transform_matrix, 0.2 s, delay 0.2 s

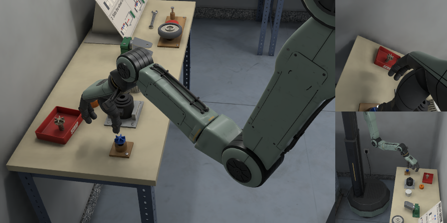R 548 -292 931, 1 0 -100, 89 -45 1, 73, tips 19 10 149, 31 102 150, 8 102 150, -13 49 79. Camera 253 468 1657, 10 -74 -66, -99 -11 -3
matrix: 0.450 0.893 0.008 0.548 0.893 -0.450 -0.002 -0.292 0.001 0.008 -1.000 0.931; gripper: 0.073; thumb: 0.019 0.010 0.149; index: 0.031 0.102 0.150; middle: 0.008 0.102 0.150; ring: -0.013 0.049 0.079

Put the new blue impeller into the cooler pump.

matrix: 0.407 0.914 -0.001 0.499 0.914 -0.407 0.001 -0.277 0.000 -0.002 -1.000 0.926; gripper: 0.074; thumb: 0.020 0.009 0.149; ring: -0.013 0.049 0.080
